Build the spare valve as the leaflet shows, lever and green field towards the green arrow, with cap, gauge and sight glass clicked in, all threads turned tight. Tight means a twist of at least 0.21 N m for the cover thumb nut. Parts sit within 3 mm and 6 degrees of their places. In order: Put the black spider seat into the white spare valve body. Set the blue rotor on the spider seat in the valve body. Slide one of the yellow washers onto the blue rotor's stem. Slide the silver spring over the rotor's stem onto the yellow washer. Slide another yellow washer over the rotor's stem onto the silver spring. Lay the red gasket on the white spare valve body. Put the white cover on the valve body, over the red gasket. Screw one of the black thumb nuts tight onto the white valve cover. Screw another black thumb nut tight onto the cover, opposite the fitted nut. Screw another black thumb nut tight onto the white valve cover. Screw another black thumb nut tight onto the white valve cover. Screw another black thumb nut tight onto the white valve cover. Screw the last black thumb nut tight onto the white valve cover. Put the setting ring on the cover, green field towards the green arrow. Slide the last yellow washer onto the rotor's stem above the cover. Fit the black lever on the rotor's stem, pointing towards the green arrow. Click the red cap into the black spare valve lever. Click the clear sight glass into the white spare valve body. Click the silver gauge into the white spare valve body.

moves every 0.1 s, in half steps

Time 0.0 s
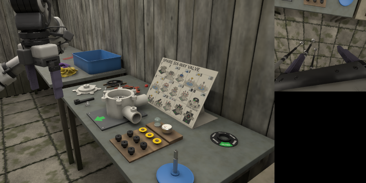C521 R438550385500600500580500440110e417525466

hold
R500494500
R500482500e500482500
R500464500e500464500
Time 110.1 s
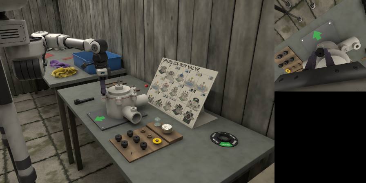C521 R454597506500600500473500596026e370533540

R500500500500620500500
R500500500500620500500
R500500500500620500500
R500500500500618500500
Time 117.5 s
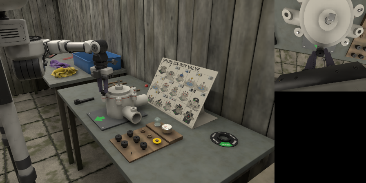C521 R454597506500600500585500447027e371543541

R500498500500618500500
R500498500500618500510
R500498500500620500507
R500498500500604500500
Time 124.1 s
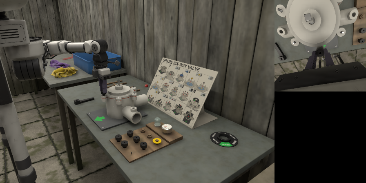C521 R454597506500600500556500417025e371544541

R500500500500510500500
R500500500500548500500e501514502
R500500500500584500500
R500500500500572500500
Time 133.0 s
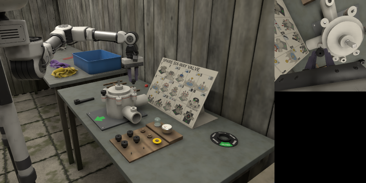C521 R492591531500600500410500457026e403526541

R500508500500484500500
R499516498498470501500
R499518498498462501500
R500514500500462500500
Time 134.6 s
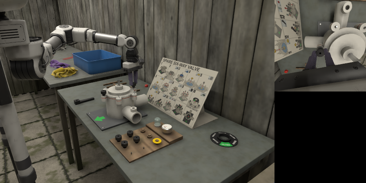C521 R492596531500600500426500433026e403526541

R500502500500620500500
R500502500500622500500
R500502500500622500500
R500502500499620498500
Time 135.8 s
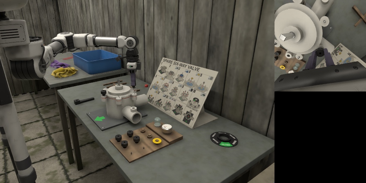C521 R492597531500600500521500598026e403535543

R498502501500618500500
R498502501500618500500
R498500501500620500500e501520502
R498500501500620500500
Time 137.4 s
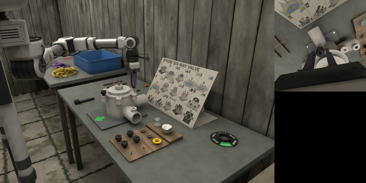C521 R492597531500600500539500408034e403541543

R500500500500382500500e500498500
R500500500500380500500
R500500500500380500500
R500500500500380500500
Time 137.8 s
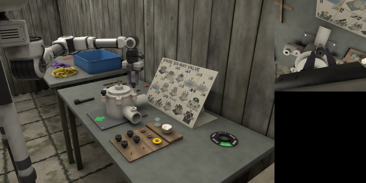C521 R492597531500600500595500468034e403540543

R500500500500382500500
R500500500500382500500
R500500500500382500500e500500500
R500500500500380500500
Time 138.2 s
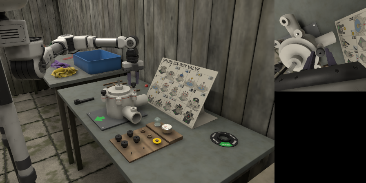C521 R492597531500600500587500548034e403538543

R500500500500380500500
R500500500500380500500
R500500500500382500500
R500500500500382500500
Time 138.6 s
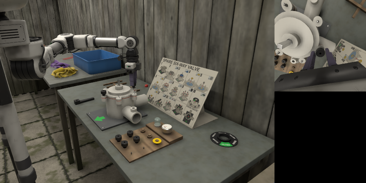C521 R492597531500600500522500597034e403537543

R500500500500382500500
R500500500500380500500
R500500500500380500500
R500500500500382500500e498490499
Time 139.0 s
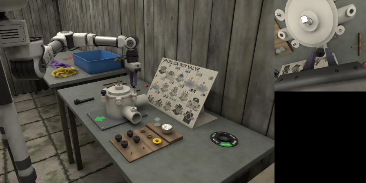C521 R492597531500600500442500582034e403534542

R500500500500382500500
R500500500500382500500
R500500500500380500500
R500500500500380500500
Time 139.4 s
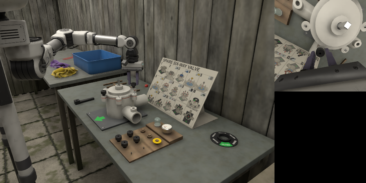C521 R492597531500600500401500512034e403531542

R500500500500380500500e501488498
R500500500500382500500
R500500500500382500482
R500500500498382501500
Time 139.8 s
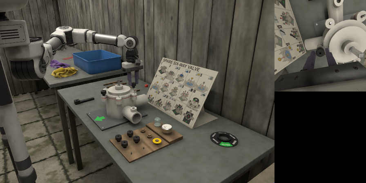C521 R492597531500600500418501443034e403528541

R500500500498388501500
R500500500501428502500
R500500500501470502500
hold
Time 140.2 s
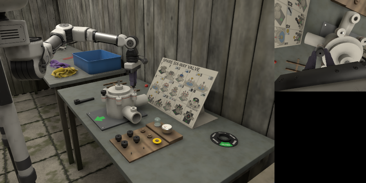C521 R492597531500600500458500409027e404525540

hold
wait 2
R500500500500546500500
R500500500500594500500
R500500500500618500500e496528507
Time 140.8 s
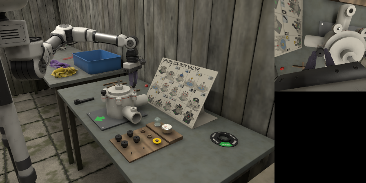C521 R492597531500600500433500426027e403526541

R500500500500618500500
R500500500500618500500
R500500500500620500500
R500500500500620500500
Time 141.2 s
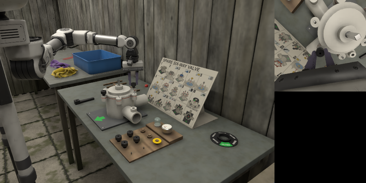C521 R492597531500600500400500500027e403531542

R500500500500618500500
R500498500500618500500
R500498500500620500500
R500498500500620500500
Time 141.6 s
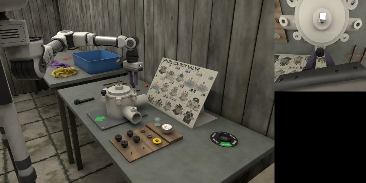C521 R492597531500600500433500574027e403533542

R500498500500618500500
R500498500500618500500
R498498501500620500500
R498498501499620498500
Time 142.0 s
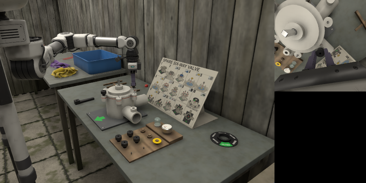C521 R492597531500600500510500599027e403536543

R498498501500618500500
R500498500500618500500
R500498500500620500500e502518501
R500498500500620500500
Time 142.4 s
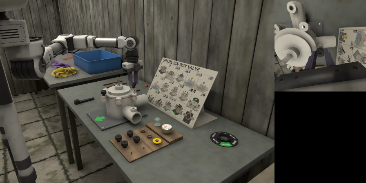C521 R492597531500600500580500559027e403538543

R498498501500620500500
R498498501500618500500
R498498501500618500500
R500498500500618500500
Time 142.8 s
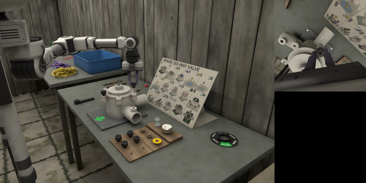C521 R492597531500600500598500480027e403540543

R500498500500620500500
R500498500500620500500
R500498500500620500510
R500498500499618498507
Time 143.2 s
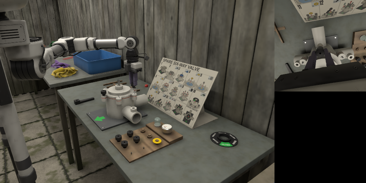C521 R492597531500600500560500420027e403541543

R500498500499604498500
R500498500500526500500
R498498501500442500500
R500500500500392500500
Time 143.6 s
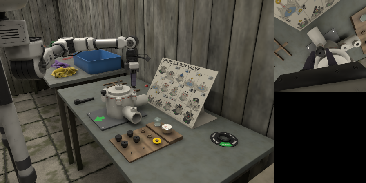C521 R492597531500600500530500405034e403541543

R500500500500382500500e500498500
R500500500498380501500
R500502500498380501500
R500502500500380500500
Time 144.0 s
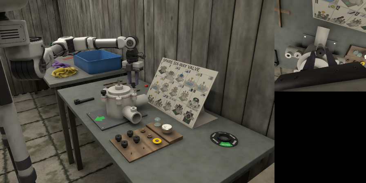C521 R492597531500600500591500458034e403540543

R500500500500382500500
R500498500500382500500
R500500500500382500500e500498500
R500500500500380500500
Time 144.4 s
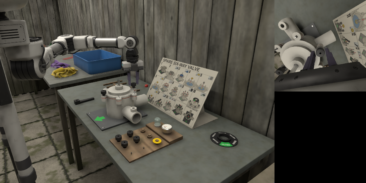C521 R492597531500600500592500539034e403539543

R500500500500380500500
R500500500500382500500
R500500500500382500500
R500500500500382500500
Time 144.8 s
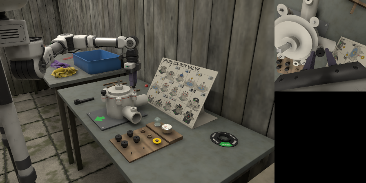C521 R492597531500600500533500595034e403537543

R500500500500380500500
R500500500500380500500
R500500500500380500500
R500500500500382500500e498492499
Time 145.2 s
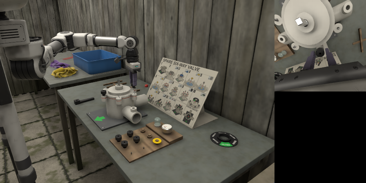C521 R492597531500600500451500587034e403534542

R500500500500382500500
R500500500500382500500
R500498500500380500500
R500500500500380500500
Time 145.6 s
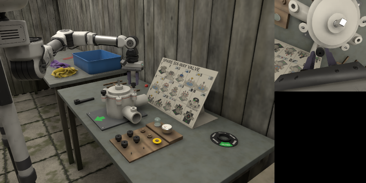C521 R492597531500600500403500523034e403531542

R500500500500382500500e498488499
R500500500500382500500
R500500500500382500482
R500500500500380500500
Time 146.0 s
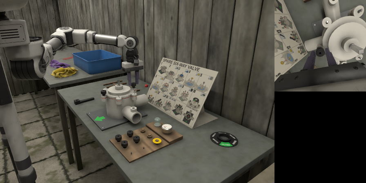C521 R492597531500600500412500452034e403528541

R500500500500388500500
R499500498498428501500
R500500500500470500500
R500500500
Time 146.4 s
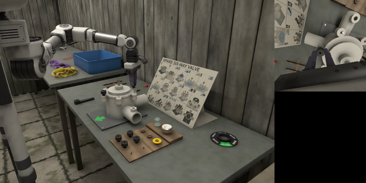C521 R492597531500600500458500409027e403525541

hold
hold
hold
R500500500500548500500
R500500500500594500500
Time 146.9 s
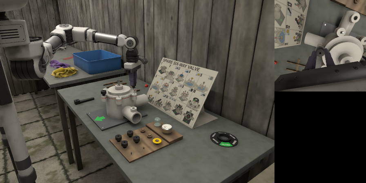C521 R492597531500600500449500414027e403526541

R500500500500618500500e500528506
R500500500500618500500
R500500500500618500500
R500500500500618500500
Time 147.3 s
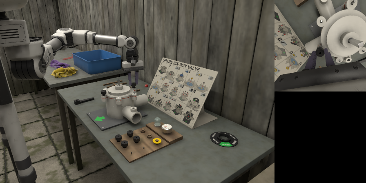C521 R492597531500600500402500479027e403530542

R500500500500618500500
R499500498500620500500
R499500498500620500500
R500500500500620500500
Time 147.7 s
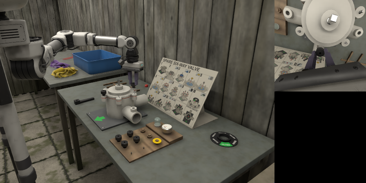C521 R492597531500600500413500550027e403533542

R498500501500618500500
R498500501500618500500
R498498501500620500500
R498498501500620500500
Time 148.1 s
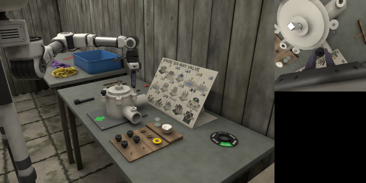C521 R492597531500600500489500599027e403535543

R498498501500618500500
R498498501500618500500
R498498501500620500500e501520502
R498498501500620500500
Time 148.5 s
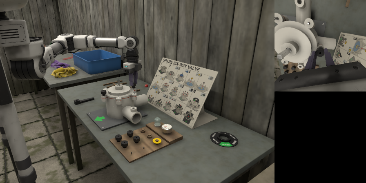C521 R492597531500600500567500575027e403538543

R498498501500618500500
R498498501500618500500
R498498501500620500500
R498498501500620500500
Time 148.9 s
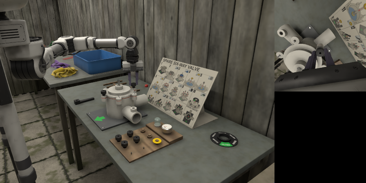C521 R492597531500600500600500501027e403540543

R499498502500618500500
R499498502500618500500
R501498502500620500500
R501498502500620500510
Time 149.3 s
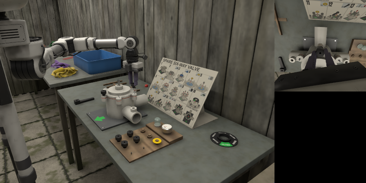C521 R492597531500600500568500426027e403541543

R500498500500618500507
R500498500500602500500
R500500500500526500500
R500500500500442500500
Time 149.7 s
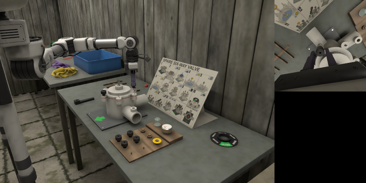C521 R492597531500600500515500401034e403542543

R500500500500392500500
R500500500500382500500e500500500
R500500500500380500500
R500500500500380500500
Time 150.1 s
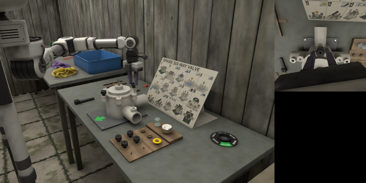C521 R492597531500600500580500440034e403541543

R500500500500382500500
R500500500500382500500
R500500500499382498500
R500500500499380498500
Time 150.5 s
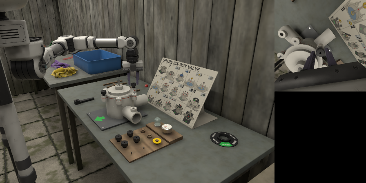C521 R492597531500600500598500519034e403539543

R500500500498380501500e500498500
R500500500498382501500
R500500500500382500500
R500500500500380500500
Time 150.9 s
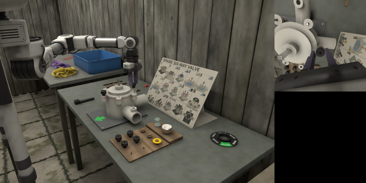C521 R492597531500600500552500586034e403538543

R500500500500380500500
R500500500500382500500
R500500500500382500500
R500500500500382500500e504496499
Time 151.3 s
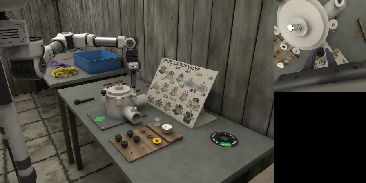C521 R492597531500600500471500596034e403535543

R500500500500380500500
R500500500500380500500
R500500500500382500500
R500498500498382501500
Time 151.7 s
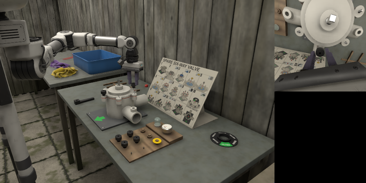C521 R492597531500600500409500542034e403533542

R500500500498380501500
R500500500500380500500
R500500500500382500500
R500500500500382500482
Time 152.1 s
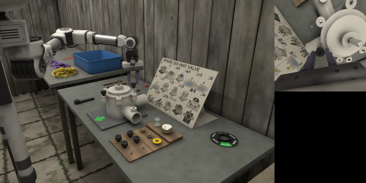C521 R492597531500600500404500471034e403529542

R500500500501380502500e503486497
R500500500499388502500
R500500500500428500500
R500500500500470500500
